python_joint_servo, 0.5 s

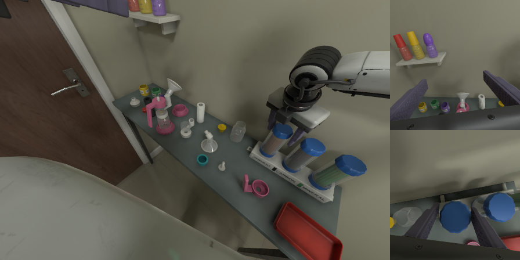R joints 111 21 -112 94 -90 81 107, 533 -127 155, 27 -21 -94, -60 -80 0, 71. L joints 32 78 39 141 -95 93 39, 379 345 484, 96 -5 -29, -7 -100 -6, 128. Torso joints 390. Base. Camera 142 32 507, 61 27 -75, 40 -92 0
right.servo_j([1.940, 0.366, -1.947, 1.635, -1.575, 1.419, 1.874])
right.gripper.move(0.071)
left.servo_j([0.557, 1.368, 0.689, 2.461, -1.661, 1.630, 0.679])
left.gripper.move(0.128)
torso.move(0.390)
base.move(0.000, 0.000, 0.000)

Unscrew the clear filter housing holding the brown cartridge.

right.servo_j([1.877, 0.169, -1.965, 1.238, -1.351, 1.659, 2.575])
right.gripper.move(0.031)
left.servo_j([0.556, 1.362, 0.691, 2.465, -1.663, 1.634, 0.677])
torso.move(0.391)
